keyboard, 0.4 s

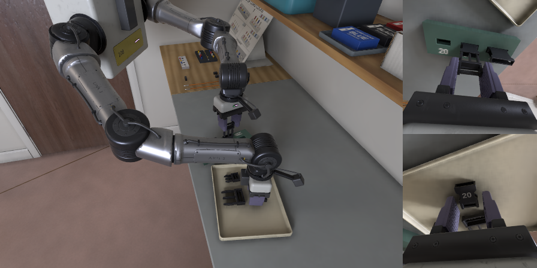R 145 620 438, 0 100 0, -6 0 -100, 41. L 81 526 651, -1 100 -1, -89 -1 -45, 38. Camera 642, -1 66 75, 100 2 0

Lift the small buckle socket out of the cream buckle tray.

R> f4 L> f6 x10
